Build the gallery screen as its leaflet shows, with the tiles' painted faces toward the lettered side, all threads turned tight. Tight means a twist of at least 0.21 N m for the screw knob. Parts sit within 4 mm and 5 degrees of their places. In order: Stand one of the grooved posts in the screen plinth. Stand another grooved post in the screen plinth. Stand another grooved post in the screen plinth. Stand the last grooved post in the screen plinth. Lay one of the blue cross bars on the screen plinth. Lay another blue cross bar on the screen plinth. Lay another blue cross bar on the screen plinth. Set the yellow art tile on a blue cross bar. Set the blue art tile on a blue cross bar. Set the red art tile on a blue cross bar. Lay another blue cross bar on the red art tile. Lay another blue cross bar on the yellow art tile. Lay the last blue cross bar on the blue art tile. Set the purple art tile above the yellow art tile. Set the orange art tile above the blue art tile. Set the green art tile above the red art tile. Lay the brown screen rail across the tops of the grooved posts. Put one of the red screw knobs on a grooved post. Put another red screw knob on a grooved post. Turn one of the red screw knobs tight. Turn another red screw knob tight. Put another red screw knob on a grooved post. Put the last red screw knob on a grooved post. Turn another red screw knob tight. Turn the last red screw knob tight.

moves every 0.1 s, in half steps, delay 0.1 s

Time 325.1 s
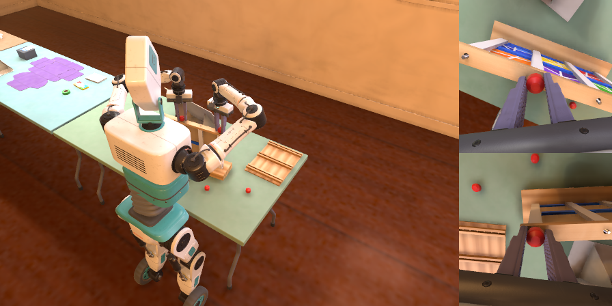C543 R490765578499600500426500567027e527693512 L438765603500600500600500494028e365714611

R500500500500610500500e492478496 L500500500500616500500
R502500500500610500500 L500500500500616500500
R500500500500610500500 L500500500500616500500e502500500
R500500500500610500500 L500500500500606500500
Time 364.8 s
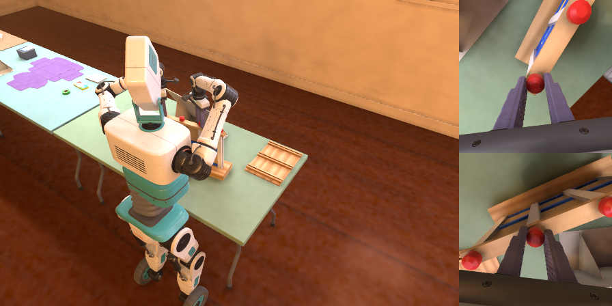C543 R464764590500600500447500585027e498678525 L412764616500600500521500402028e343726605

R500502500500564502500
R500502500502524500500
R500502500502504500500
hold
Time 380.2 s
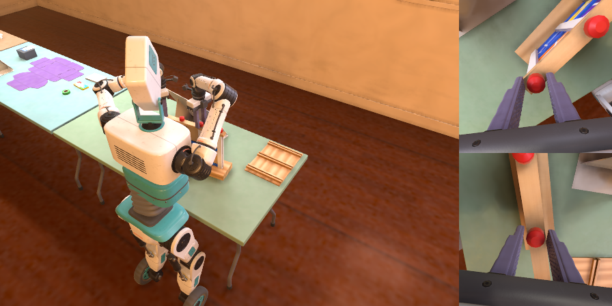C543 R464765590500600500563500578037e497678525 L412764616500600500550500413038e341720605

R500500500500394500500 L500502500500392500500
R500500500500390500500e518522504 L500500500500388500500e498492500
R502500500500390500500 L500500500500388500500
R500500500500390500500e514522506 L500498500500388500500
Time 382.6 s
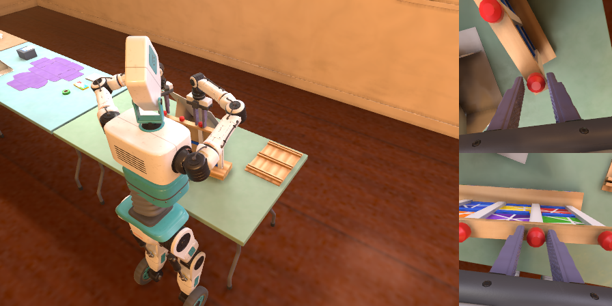C543 R464764590500600500595500468037e510703531 L412764616500600500443500418038e340716604

R500502500500390500500 L500500500500436500500
R500500502500398500500 L500500500500478500500
R500500500500436500500
R500500500500478500500
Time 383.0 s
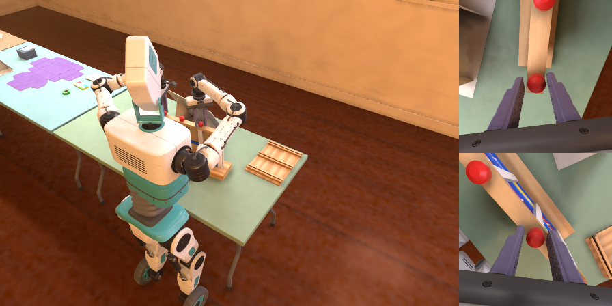C543 R464765590500600500593500538037e510705531 L412764616500600499479499402038e340716604

R500500500
hold
R500500500500500500463 L500500500500500500463
R500500500500502500500 L500500500500502500500
R500500500500506500500 L500500500500506500500
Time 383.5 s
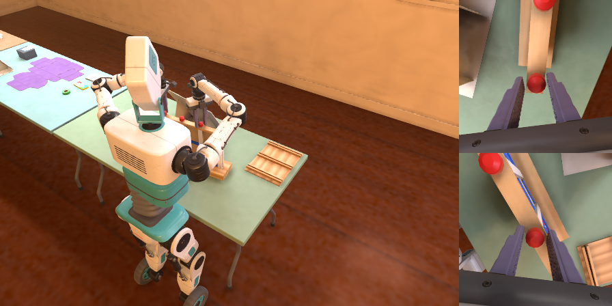C543 R464765590500600500588500547037e510705531 L412764616500600500479500402038e340716604

R500500500500518500500 L500500500500518500500
R500500500500536500500e500490498 L500500500500536500500e498494498
R500500500500568500500 L500500500500568500500
R500500500500596500500 L500500500500596500500
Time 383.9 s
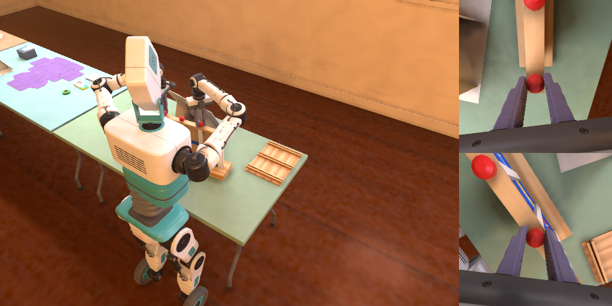C543 R464765590500600500594500533028e510704531 L412764616500600500464500407028e340716604

R500500500500606500500e498488498 L500500500500608500500
R500500500500610500500 L500500500500612500500
R500500500500610500500e498486498 L500500500500612500500
R500500500500610500500 L500500500500612500500
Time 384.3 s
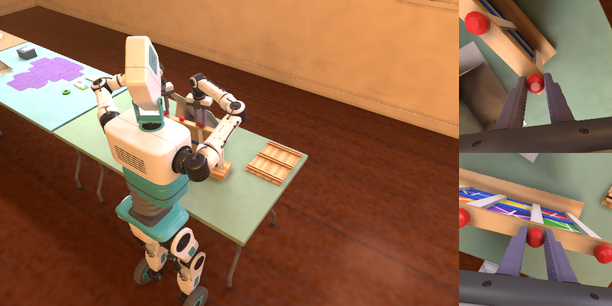C543 R464765590500600500591500458028e510702531 L412764616500600500409500459028e340717604

R498500500500610500500 L498500500500612500500
R498500500500610500500e496484496 L498500500500612500500e500498500
R498500500500610500500 L500500500500612500500
R500500500500610500500 L500500500500612500500
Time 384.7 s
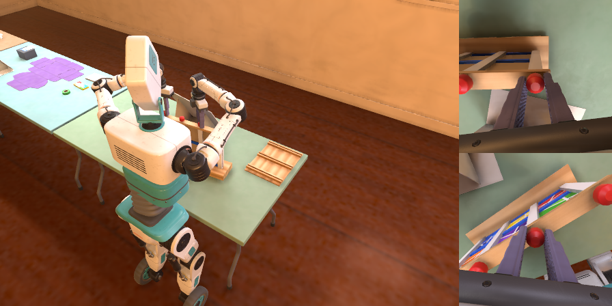C543 R464765590500600500519500402028e509699530 L412764616500600499414501551028e340717604

R500500502500610500500e498484494 L500500500502612500500
R500500502500610500500 L500500502502612500500
R500500500502610500500 L500500502500612500500
R500500500502610500500e496480494 L500500502500612500500e500498502
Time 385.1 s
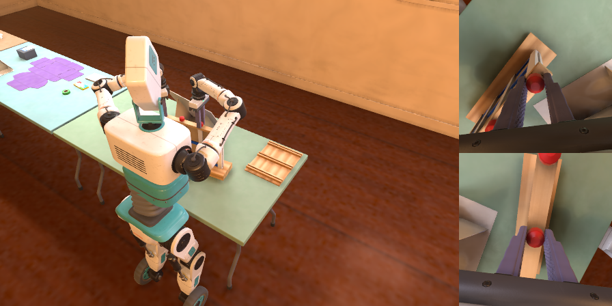C543 R464765590500600500440500420028e508696529 L412764616500600499482501598028e341719605

R500500500500610500500 L500500502502612500500
R500500502500610500500e492480496 L498500502502610500500
R500500502500610500500 L500500502500610500500
R500500502500610500500e492480496 L500500502500612500500
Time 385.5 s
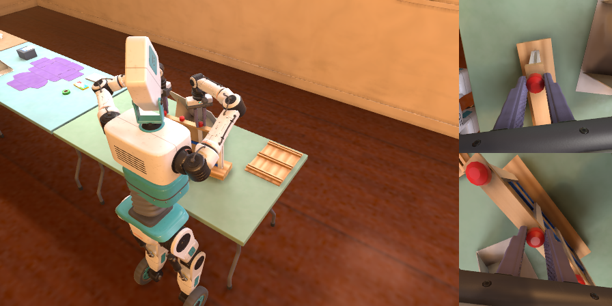C543 R464765590500600500402500481028e507692529 L412764616500600499553501585028e341719605

R500500500500610500500 L500500502502612498500
R500500500500610500500e490478494 L500500502500612498500
R500500500500610500500 L500500502500612500500
R500500500500610500500e488478494 L500500500500612500500
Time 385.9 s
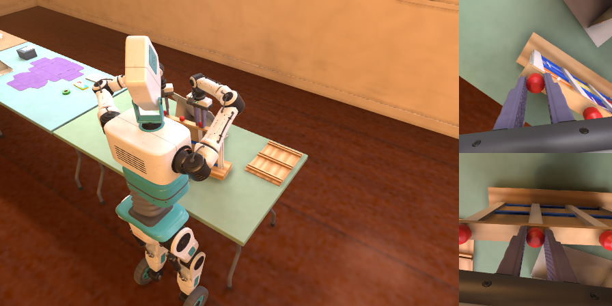C543 R464765590500600500420500560028e505688528 L412764616500600499599500516028e341719605

R500500500500610500500 L500500500500612500500
R500500500500610500500e484476494 L500500500500612500500e498498500
R502500500500610500500 L500500500500612500500
R502500500500610500500e482476494 L500500500500604500500
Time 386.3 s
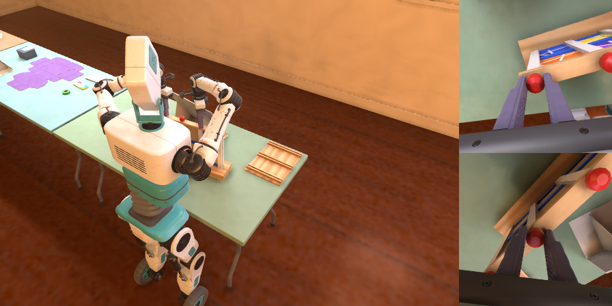C543 R464765590500600500502500600028e501682527 L412765616500600499570500428028e341720605

R502500500500610500500 L500500500500564500500
R500500500500602500500e478476492 L500500500500522500500
R500500500502562500500
R500500500500522500500
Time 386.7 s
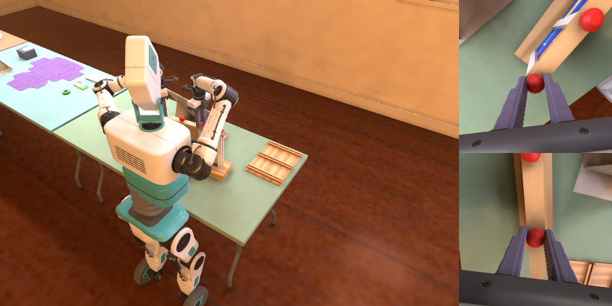C543 R464765590500600500571500570028e497678525 L412765616500600499537499407028e341720605

R500500500500504500500
hold
R500500500500498500510 L500500500500500500510
L500500500500498500500
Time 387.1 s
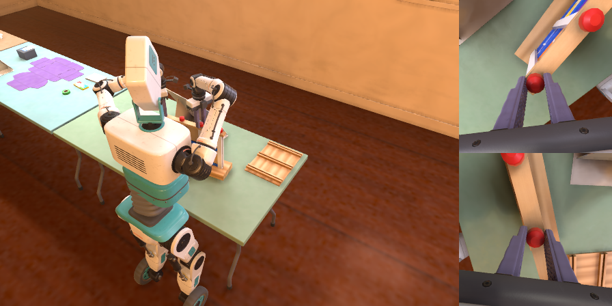C543 R464765590500600500574500567028e497678525 L412765616500600499537499407028e341720605

R500500500500494500500 L500500500500494500500
R500500500500482500500 L500500500500482500500
R500500500500464500500 L500500500500464500500
R500500500500432500500 L500500500500434500500
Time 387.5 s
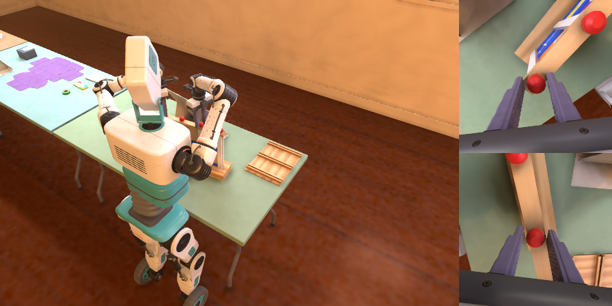C543 R464765590500600500567500575038e498679526 L412765616500600499546499411038e341720605

R500500500500402500500e520520504 L500500500500404500500
R500500500500390500500 L500500500500392500500
R500500500500388500500e518522504 L500500500500388502500e498492500
R500500500500388500500 L500500500500388502500
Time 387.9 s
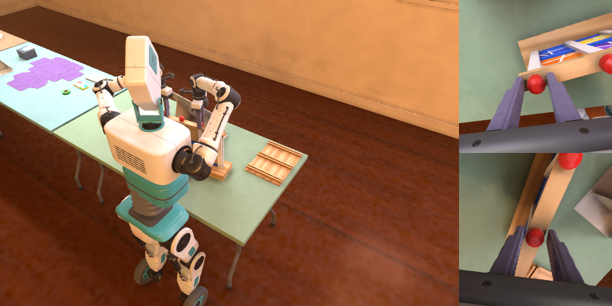C543 R464765590500600500510500599038e501682527 L412764616500600499589499454038e341720605

R500500500500388500500e514520504 L500500500500388500500
R500500500500388500500 L500500500500388500500
R500500500500388500500 L500500500500388500500
R500502500500388500500e510520504 L500500500500388502500
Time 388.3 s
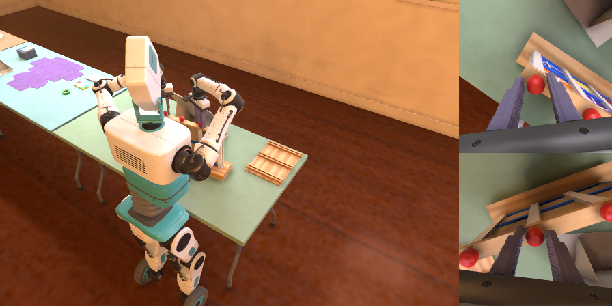C543 R464765590500600500424500565038e506689528 L412764616500600499589500547038e341719604

R500500500500388500500 L500500500500390502500
R500500500500388498500 L500500500500390500500e500492498
R500500500502388500500 L500500500500388500500
R500500500500388500500e508518502 L500500500500388500500
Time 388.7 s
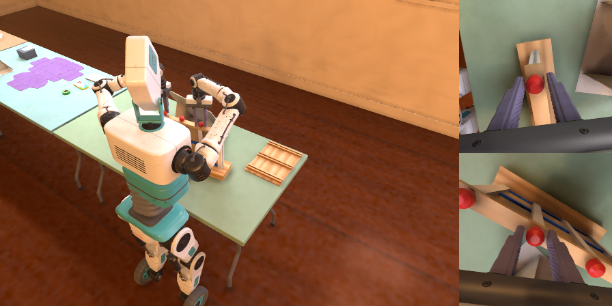C543 R464765590500600500400500496038e507692529 L412765616500600500534500594038e341719604

R500500500500388500500 L500500500500388500500
R498500500500388498500e502514504 L500500500500388500500
R500500500500388498500 L500500500500388500500
R500502500500388500500e504512502 L500500500500388500500
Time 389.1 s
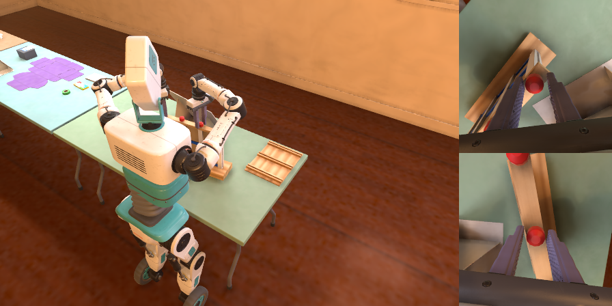C543 R464765590500600500446500416038e508697530 L412765616500600500442500582038e340718604

R500502502500388500500 L500500500500388500500
R500500500500388500500 L500500500500390500500e498490498
R500500500500388500500e504512500 L500500500498390500500
R502498500502388500500 L500498500498388500500
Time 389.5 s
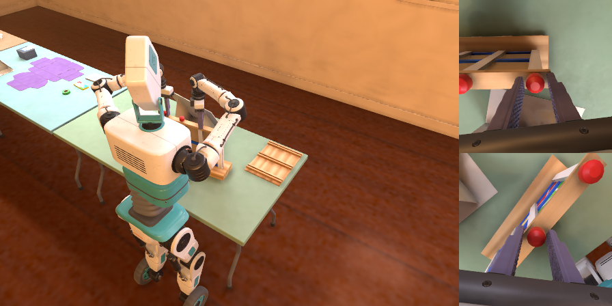C543 R464765590500600500518500402038e509700530 L412765616500600500402500521038e340717604

R500498500502388500500 L500500500500388500500
R500502500500388500500e502510502 L500502500500388500500
R500502500500388500500 L500500500500388500500
R498500500500388500500 L500500500500388500500
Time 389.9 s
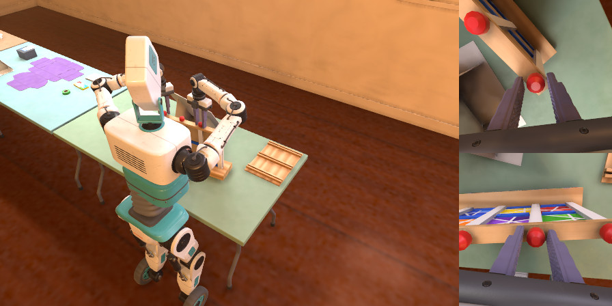C543 R464765590499600500591500458038e510703531 L412765616500600500427500432038e340716604

R500500500500396500500e500508502 L500500500500396500500
R500500500502436500500 L500500500500436500500
R500500500500478500500 L500500500500478500500
L500500500
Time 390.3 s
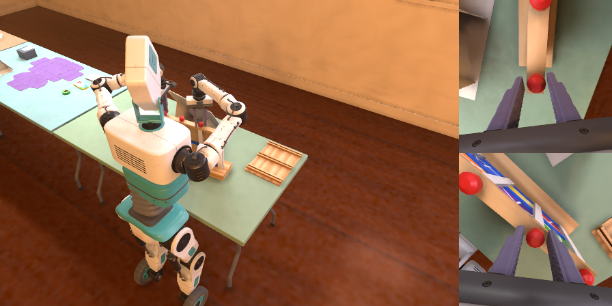C543 R464765590499600500599501516038e510704531 L412765616500600500477500403038e340716604

R500500500500500500500
R500500500
R500500500500502500462 L500500500500500500462
L500500500500502500500
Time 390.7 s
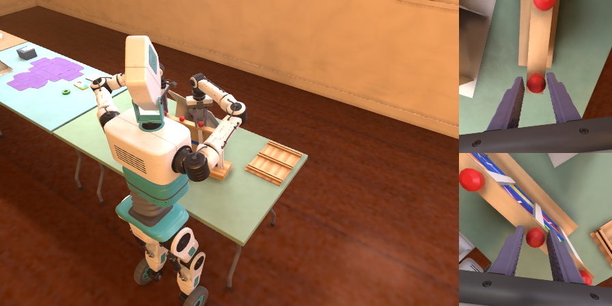C543 R464765590499600500598501518038e510704531 L412765616500600500478500402038e340716604

R500500500500506500500 L500500500500506500500
R500500500500518500500 L500500500500518500500
R500500500500536500500 L500500500500536500500
R500500500500566500500 L500500500500568500500
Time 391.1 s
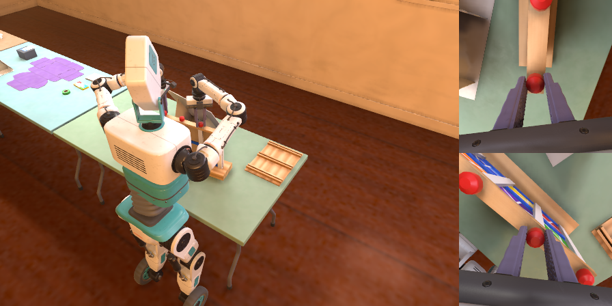C543 R464765590499600500599501511028e510704531 L412765616500600500472500404028e340716604

R500500500500594500500e498488498 L500500500500596500500
R500500500500606500500 L500500500500610500500e500500500
R500500500500610500500 L500500500500612500500
R500500500500610500500 L500500500500612500500
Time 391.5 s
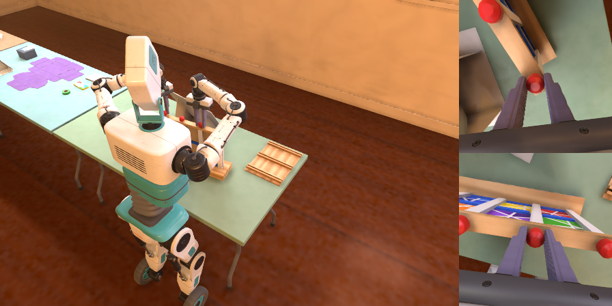C543 R464765590500600500581500441028e510702530 L412765616500600500413500450028e340717604

R500500500500610500500e496484498 L500500500500612500500
R500500500500610500500 L500500500500612500500
R500500500500608500500 L498500500500612500500e502496500
R500500500500608500500 L500500500500610500500
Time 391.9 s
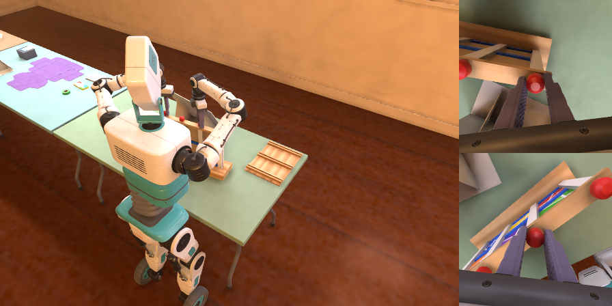C543 R464765590500600500520500402028e509699530 L412765616500600499402501522028e340718604

R500500500500610500500e494484498 L500500500502610500500
R500500502500610500500 L500500500502612500500
R500500502500610500500e494482496 L498500502502612500500
R500500502500610500500 L498500502502612500500
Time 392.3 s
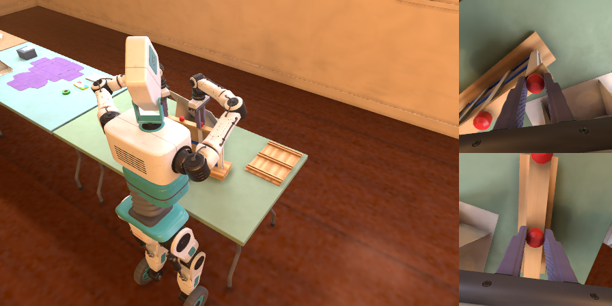C543 R464765590500600500442500419028e508696529 L412765616500600499452501588028e340718604

R500500500500610500500e494482496 L498500502502612500500
R500500502500610500500 L498500502502612500500
R500500502500612500500e492480496 L498500502502612500500e500496500
R502500502500612500500 L500500502502612500500
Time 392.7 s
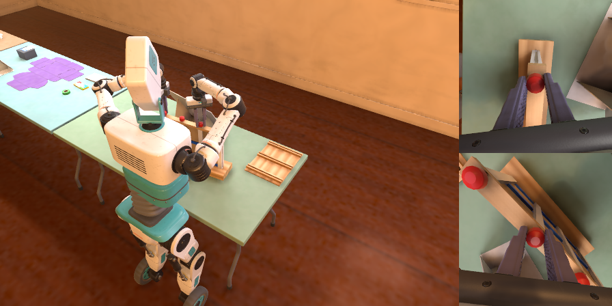C543 R464765590500600500400500497028e506692529 L412765615500600499544501590028e341719604

R502500500500612500500e492478494 L498500502502612500500
R500500500500612500500 L500500502502612500500
R500500498500606500500 L500500502500612500500
R500500500500566500500 L500500500500614500500
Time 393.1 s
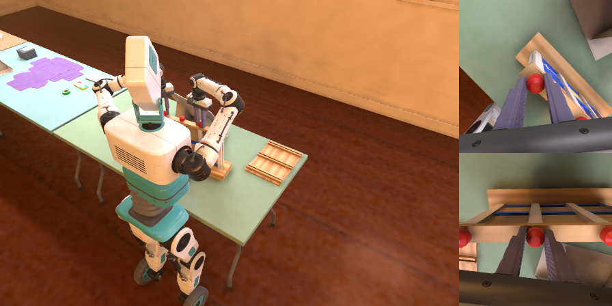C543 R464765590500600500424500565029e505688528 L412765616500600500593500537029e341719605

R500500500500522502500 L500500500500612498500e498502500
L500500500500614500500
R502500500500504500500 L500500500500616500500
L498500500500616500500e498498502
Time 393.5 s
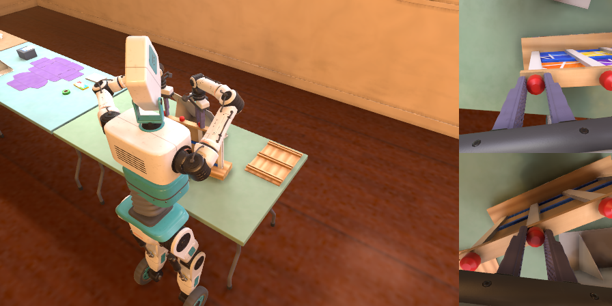C543 R464765590500600500445500584027e504687528 L412765616500600500584500445029e341721605

L498500500500606500500
L498500500500566500500
L498500502500524500500
hold
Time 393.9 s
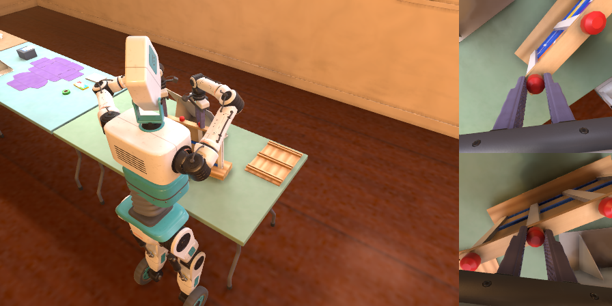C543 R464765590500600500445500584027e504687528 L412765615500600500538500408028e341720605

hold
R500500500500544500500e492484496 L500500502500498500510
R500500500500584500500 L500500502500494500500
R502500500500598500500 L498500502500480500500
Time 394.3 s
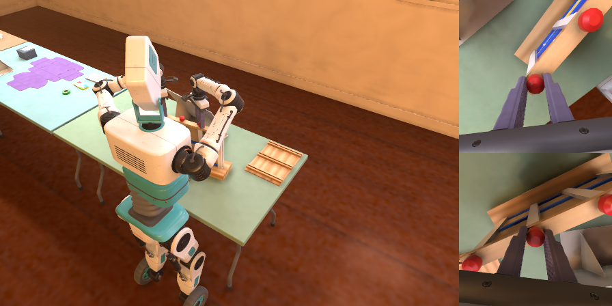C543 R464765590500600500464500593029e503685527 L412765616500600500537500407028e341720605

R502500500500592500500e484478494 L500500502500462502500
R500500500500558500500 L500500502500430502500
L500500500500402500500
L500500500500390500500e494496500
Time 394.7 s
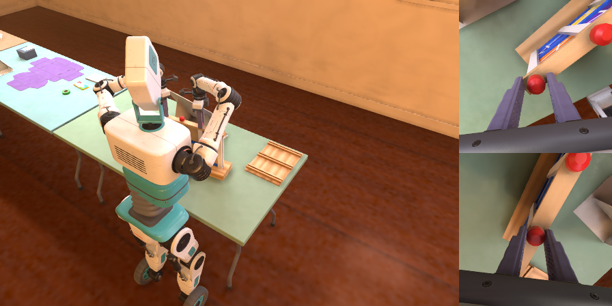C543 R464765590500600500514500599028e501682526 L412765616499600500562500422038e341720605

L500502500500388500500
L500500500500388500500
L500500500500388500500
Re498500500 L500500500500388500500e498492498
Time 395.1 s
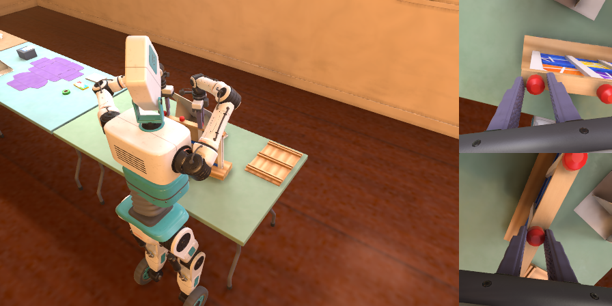C543 R464765590500600500516500599028e501682527 L412765616500600499600500506038e341720605

L500500500500388500500
L500500500500388500500
L500500500500388502500
L500500500500388502500
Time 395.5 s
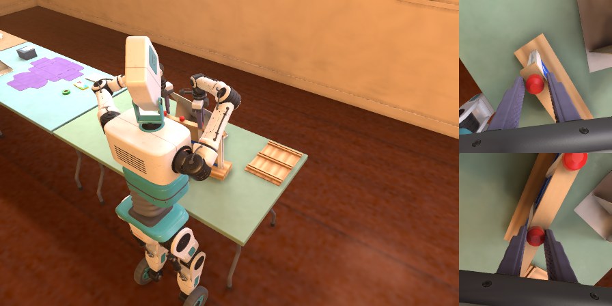C543 R464765590500600500516500599028e501682526 L412765616500600500569500572038e340719604

L500500500500388500500e496494498
L500500500500388500500
L500500500500396500500
L500500500500436500500
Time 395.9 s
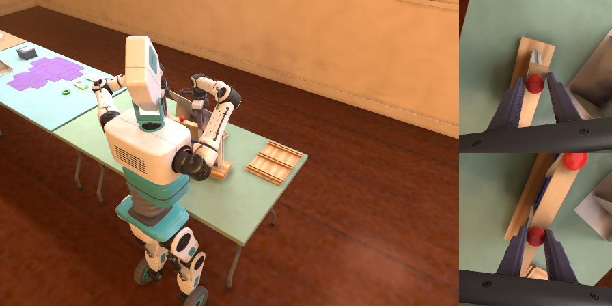C543 R464765590500600500516500599028e501682526 L412765616500600500482500598038e341718604

L498500502500478500500
hold
hold
L500500500500502500463
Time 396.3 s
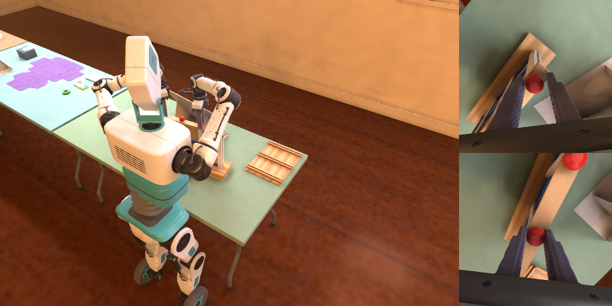C543 R464765590500600500516500599028e501682526 L412765616500600500463500593038e340718604

L500500500500506500500
L500500500500518500500
L500500502500536500500
L500500502500566500500
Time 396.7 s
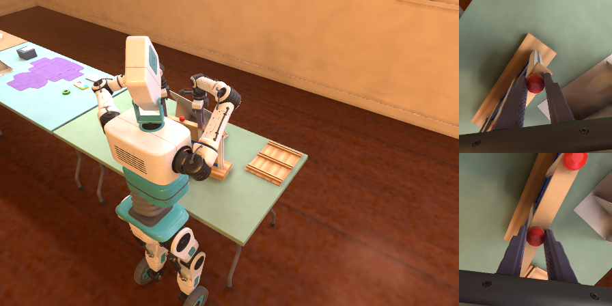C543 R464765590500600500516500599028e501682526 L412765616500600500472500596028e340718604

L498500502500594500500e496496498
L498500502500606500500
L500500502500606500500
L500500502500606500500
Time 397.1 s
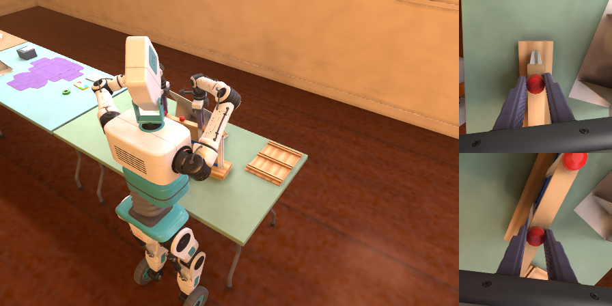C543 R464765590500600500516500599028e501682526 L412765616500600499538501592029e340718604

L500500502500608498500
L500500502500606498500
L502500500500600500500e502500500
L502502500500562500500
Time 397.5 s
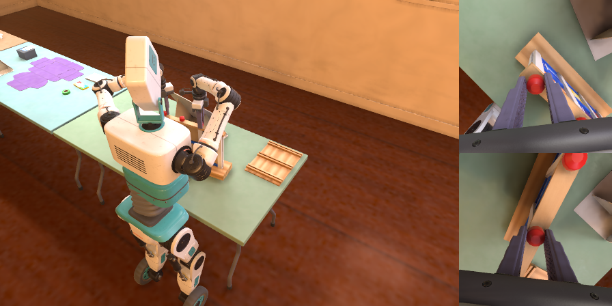C543 R464765590500600500516500599028e501682526 L412765616500600499596500529028e341720605

L500500500502522500500
hold
hold
L500500500498544500500
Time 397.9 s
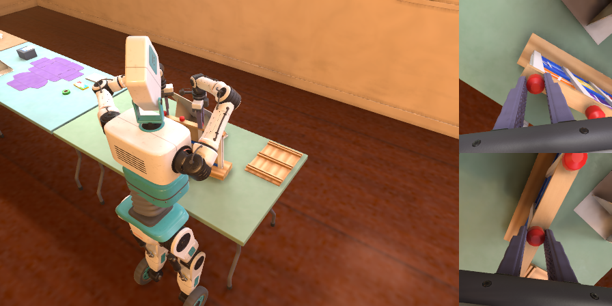C543 R464765590500600500516500599028e501682526 L412765616500600500598500521028e341719605

L500500500498584500500
L500502500500598500500
L500502500500592498500e498500502
L500500500500556500500
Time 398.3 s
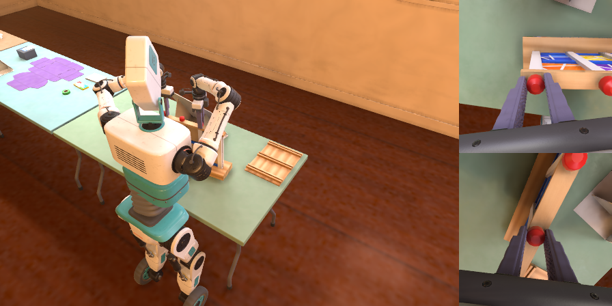C543 R464765590500600500516500599028e501682526 L412765616500600500594500465029e341720605

L500500500500522500500
hold
hold
R498500500500502500514 L500500500500500500514
hold
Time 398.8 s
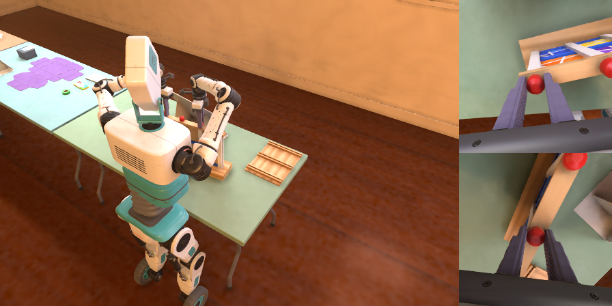C543 R464765590500600500516500599028e501682526 L412765616500600500586500449028e341720605

hold
hold
R502498500 L500498500
R502486500 L500488500
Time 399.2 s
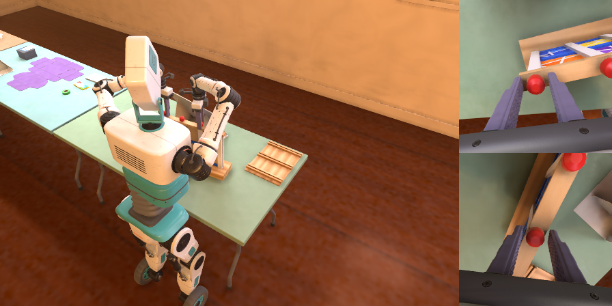C543 R464765590500600500517500599042e501682526 L412765616500600500586500449042e341720605

R500472500 L498474500
R500456492 L496456494e498470498
R502446480 L492444482e496454496
R503452456 L481450462e484462490
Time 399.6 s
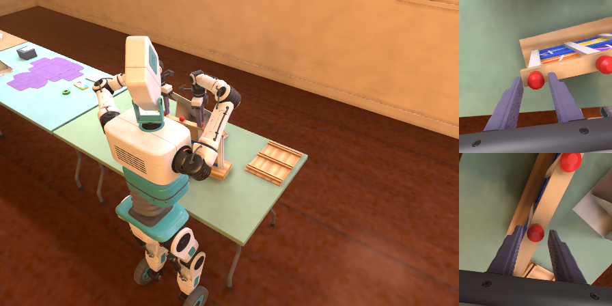C543 R464759590500600500517500599042e501680525 L411759615500600500586500449042e341717605

R503464436 L471466441e474480485
R504474422 L466474431e468490483
R504478418 L466478427e466488481
R504480418 L464480425e474492483
